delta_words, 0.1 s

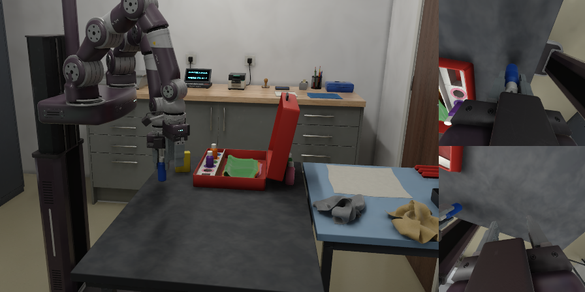R -136 416 1278, -1 100 1, 46 1 -89, 61. L -205 502 1469, 0 100 0, -99 0 12, 30. Base. Camera 586, 0 28 96, 100 -1 0

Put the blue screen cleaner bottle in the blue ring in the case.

R right 0 L right 5 up 33 away 3 tipaway 0 close 4 B500500500
